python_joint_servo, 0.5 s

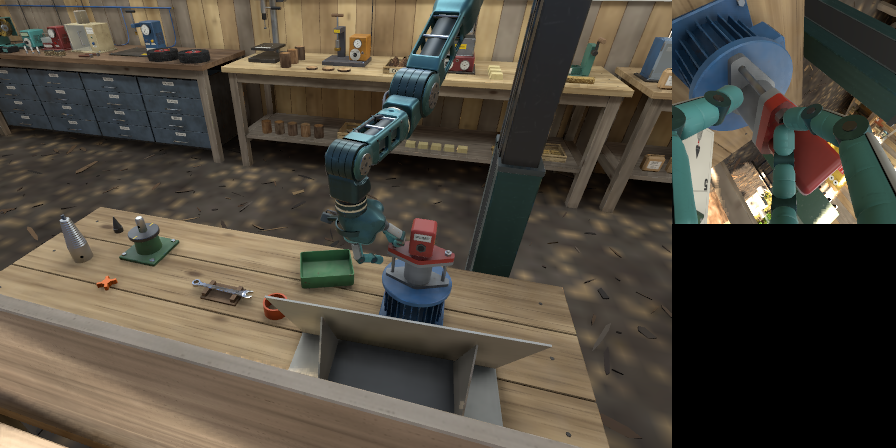R joints -75 46 39 2 -89 -152, 143 431 208, -47 -51 -72, -49 -52 70, 28, tips 0 -47 153, 7 4 150, -10 6 151. Torso joints 834. Base. Camera 50 1076 692, 27 -78 -56, -95 -32 -1
arm.servo_j([-1.305, 0.807, 0.688, 0.034, -1.560, -2.660])
arm.gripper.move(0.028)
arm.move_thumb(0.000, -0.047, 0.153)
arm.move_index(0.007, 0.004, 0.150)
arm.move_middle(-0.010, 0.006, 0.151)
torso.move(0.834)
base.move(0.000, 0.000, 0.000)

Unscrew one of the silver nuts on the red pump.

arm.servo_j([-1.173, 0.456, 1.366, 0.065, -1.839, -1.826])
arm.gripper.move(0.032)
arm.move_index(0.011, 0.006, 0.152)
arm.move_middle(-0.011, 0.007, 0.153)
